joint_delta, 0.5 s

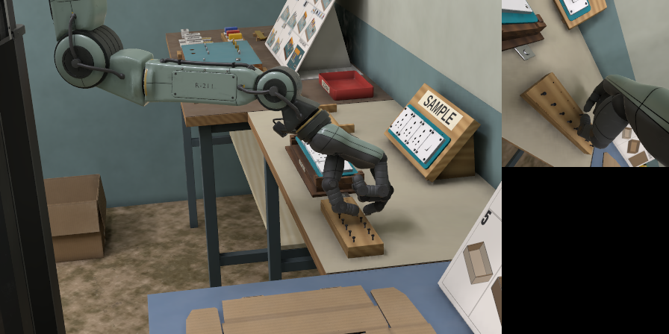R joints 8 -3 91 -9 -44 -26, 571 -99 33, 10 -43 -90, 97 24 0, 0, tips 22 44 129, 25 70 131, 8 52 89, -14 48 79. Torso joints 794. Base. Camera 528 -1388 619, -10 93 -36, 99 9 -4

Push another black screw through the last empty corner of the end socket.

R500501491499508502500t500503500i500497500m500500500r500500500 B500500500
